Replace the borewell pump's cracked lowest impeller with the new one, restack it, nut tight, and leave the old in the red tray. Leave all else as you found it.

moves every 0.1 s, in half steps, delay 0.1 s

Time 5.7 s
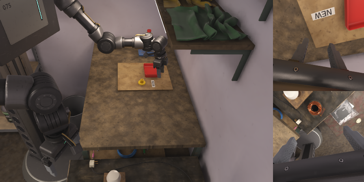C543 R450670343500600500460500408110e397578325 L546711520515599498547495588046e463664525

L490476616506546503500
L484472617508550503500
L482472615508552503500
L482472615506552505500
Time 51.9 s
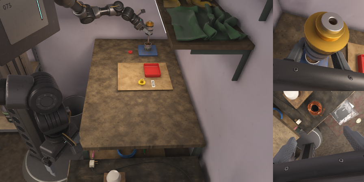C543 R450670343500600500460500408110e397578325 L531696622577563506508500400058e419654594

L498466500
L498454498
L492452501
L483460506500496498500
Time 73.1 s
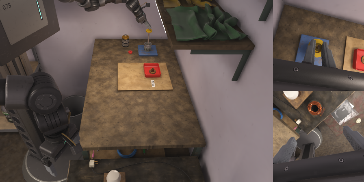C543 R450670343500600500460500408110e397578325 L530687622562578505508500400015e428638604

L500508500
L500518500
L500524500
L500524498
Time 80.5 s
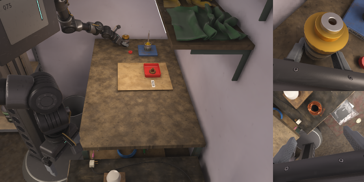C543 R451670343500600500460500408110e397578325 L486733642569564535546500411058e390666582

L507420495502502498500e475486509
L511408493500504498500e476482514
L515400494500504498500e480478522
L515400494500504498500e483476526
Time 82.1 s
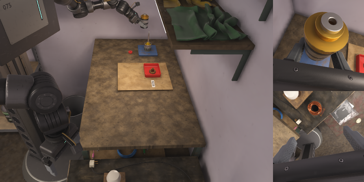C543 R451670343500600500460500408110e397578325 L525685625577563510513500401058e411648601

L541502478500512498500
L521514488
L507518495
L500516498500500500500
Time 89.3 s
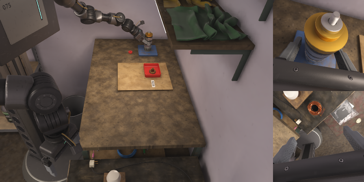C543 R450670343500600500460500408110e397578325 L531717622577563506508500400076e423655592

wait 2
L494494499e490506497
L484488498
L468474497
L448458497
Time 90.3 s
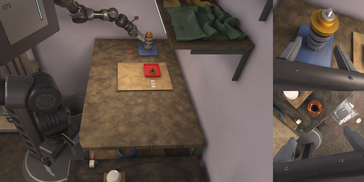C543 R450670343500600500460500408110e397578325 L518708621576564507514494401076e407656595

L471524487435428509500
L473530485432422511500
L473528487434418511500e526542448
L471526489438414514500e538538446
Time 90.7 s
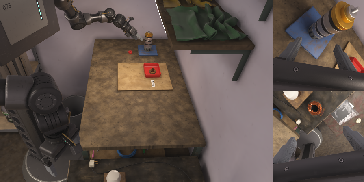C543 R450670343500600500460500408110e397578325 L510712618566574512562456435076e407666584

L471524489442412516500e548532447
L475520491446410518500e559524452
L477522492450408519500e570520451
L477520492454408521500e580514448
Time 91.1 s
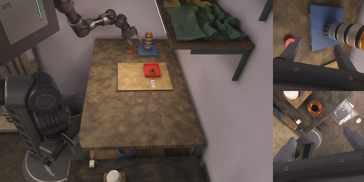C543 R450670343500600500460500408110e397578325 L504717616548586516587451504076e418671573

L475516491457406522500e584506449
L475514491461406524500e581500452
L475514491463404524500
L477514490467402527500
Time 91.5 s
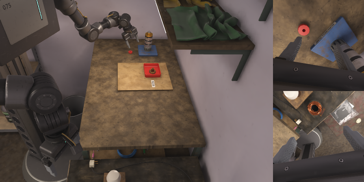C543 R450670343500600500460500408110e397578325 L499721615524596512568474569076e434672563

L479512490471408525500
L483512492480422522500
L486518495486444517500
L492524497493470509500
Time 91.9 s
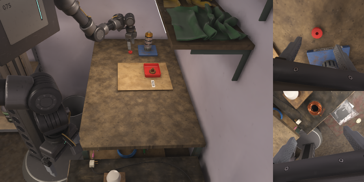C543 R450670343500600500460500408110e397578325 L495724612503600502517498598076e440670562

L496522500498490504500
hold
hold
L500500500500500500500
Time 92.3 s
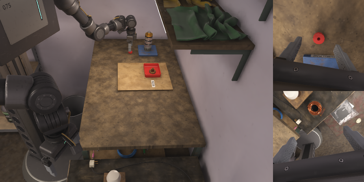C543 R450670343500600500460500408110e397578325 L495727612500600500509500600076e439670564

hold
L500502500500500500468
L500510500
L500522500
L500536500
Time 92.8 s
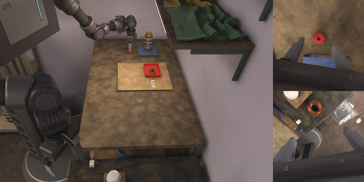C543 R450670343500600500460500408110e397578325 L495728612500600500509500600050e438670564

L502544500
L500538502
L500528502
L500514500
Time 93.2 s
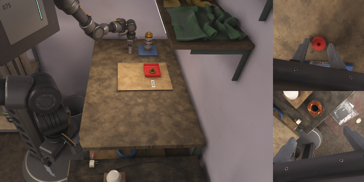C543 R450670343500600500460500408110e397578325 L495736613500600500509500600044e437669567

hold
hold
hold
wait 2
L502502502
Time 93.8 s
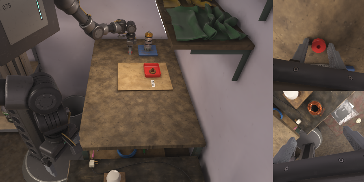C543 R450670343500600500460500408110e397578325 L495738612500600500509500600044e437669567

hold
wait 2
L500500500500500500460
L500500500500502500460
L500498500500502500460
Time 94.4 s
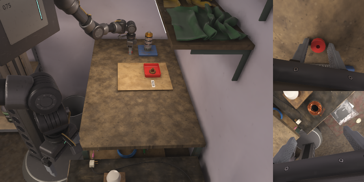C543 R450670343500600500460500408110e397578325 L495738613500600500509500600043e437668568

L498498500500500500463
hold
L500498500
L500486500500498500500
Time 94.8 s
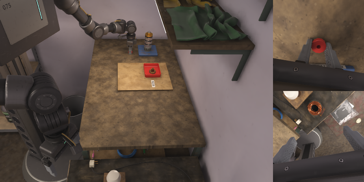C543 R450670343500600500460500408110e397578325 L495738613500600500510500600030e437668568

L502472500500492500500
L510456505500468498500
L517444510502442496500
L524434517503418494500
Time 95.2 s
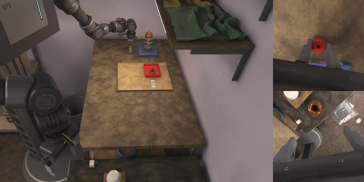C543 R450670343500600500460500408110e397578325 L496731613501600500495500600030e439669565

L528424519503402494500
L530420521501394492500
L532420521499392490500
L530422521499394490500
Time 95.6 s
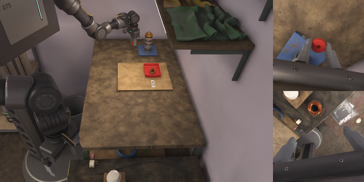C543 R450670343500600500460500408110e397578325 L502716617505600503432501573030e444667563

L530422519497396490500
L530422519495394487500
L532422521495394487500
L532426519493394487500
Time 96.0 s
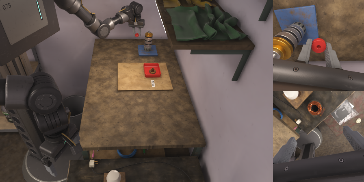C543 R450670343500600500460500408110e397578325 L508700621509599506401509507030e449663567

L535432516491396489500
L539446510489396493500
L544458507486394497500
L548480499486396501500
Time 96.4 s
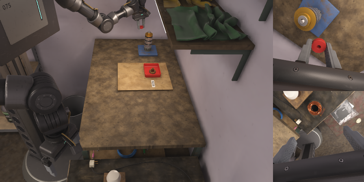C543 R450670343500600500460500408110e397578325 L516687624510599507423512437030e456653573

L553496494485398504500
L549508489487410509500
L539512490489430509500e557434496
L525518493493456505500e537456496
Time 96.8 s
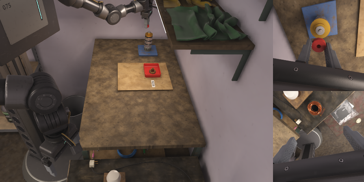C543 R450670343500600500460500408110e397578325 L526687623502600502480502402030e469639574

L513522495498478502500e519480496
L502516498
hold
hold
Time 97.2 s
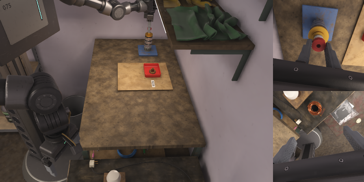C543 R450670343500600500460500408110e397578325 L528690622500600500495500400030e471636573

L500500500
hold
L500502500
L500506500
L502510500
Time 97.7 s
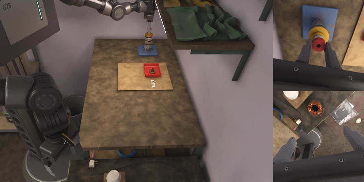C543 R450670343500600500460500408110e397578325 L529691622500600500494500400030e471636573

L500510500498500502500
L500508500
hold
hold
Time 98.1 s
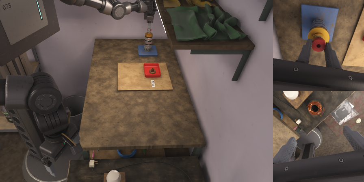C543 R450670343500600500460500408110e397578325 L529693622499600500494500400030e472635573

L502498500500500498500
hold
hold
L502500500
L502502500500504498500
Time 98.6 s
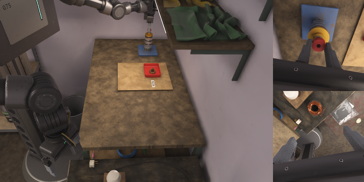C543 R450670343500600500460500408110e397578325 L529693622499600500494499400030e472635573

L502502500500528498500
L502502500500558498500
L502502500500588498500
L502502500500608498500
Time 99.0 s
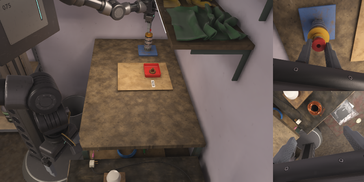C543 R450670343500600500460500408110e397578325 L529693622499600500459499409030e470637573

L502502500500618498500
L502502500500622498500
L502502500500622498500
L502502498500620500500
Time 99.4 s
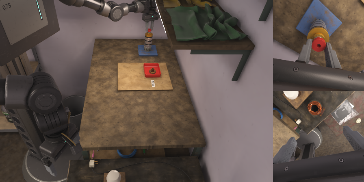C543 R450670343500600500460500408110e397578325 L529693623500600500405500470030e468639575

L502502498500620500500
L502502498498620500500e494484519
L502502498498620500500
L500502498500620500500
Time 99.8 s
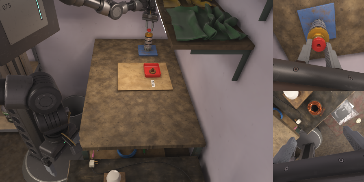C543 R450670343500600500460500408110e397578325 L529693622500600500415500552030e467637578

L500502498498622500500
L500502498498620500500
L500502496500620500500
L500502498500620500500
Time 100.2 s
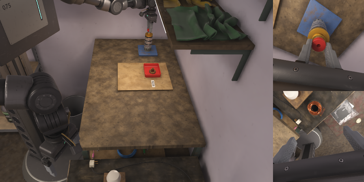C543 R450670343500600500460500408110e397578325 L529693622500600500483500599030e467630583

L498502498498620500500
L498502498498618500500
L498502498500620500500
L498502498500620500500
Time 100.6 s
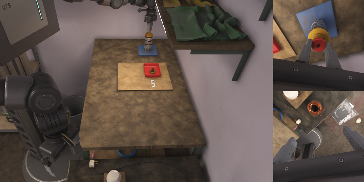C543 R450670343500600500460500408110e397578325 L529693622500600500563500578030e468623587

L498502500500622500500
L498502500500620500500
L498502500500620500500
L498502500500620500500
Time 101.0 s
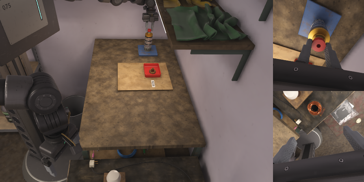C543 R450670343500600500460500408110e397578325 L529693622500600500600500503030e469619588

L498502502500620500500e498506500
L500502502500616500500
L500502502500602500500
L500502502500580500500
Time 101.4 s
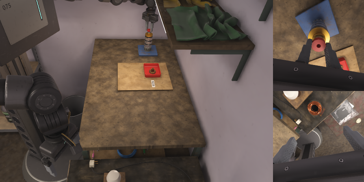C543 R450670343500600500460500408110e397578325 L529693622500600500572500430030e469618588

L500502502500546500500
L500502500500518500500
hold
hold
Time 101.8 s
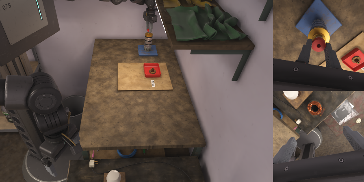C543 R450670343500600500460500408110e397578325 L529693622500600500556500417030e469618588

L502502500500500500510
hold
hold
L500500502500498500500
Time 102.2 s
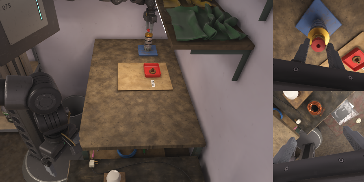C543 R450670343500600500460500408110e397578325 L529694622500600500555500417040e469618588

L500500502500494500500
L500498500500470500500
L500498498500442500500e496508500
L500498500500412500500
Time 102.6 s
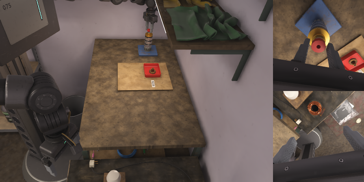C543 R450670343500600500460500408110e397578325 L529693622500600499571500429040e469618588

L500502502500392500500
L500502502500382500500e494518497
L500500500500378500500
L500498500500378502500
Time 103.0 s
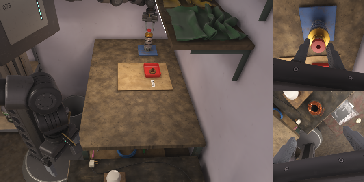C543 R450670343500600500460500408110e397578325 L529694622500600500600500502040e468622587

L500500500500380502500e497526490
L500500498500380500500
L500502500500380500500
L500500500500380500500
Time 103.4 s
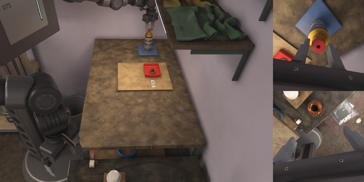C543 R450670343500600500460500408110e397578325 L529694622500600500564500576040e467628585

L500500500500378502500
L498500500500378502500
L500500500500378500500
L500500500502380500500
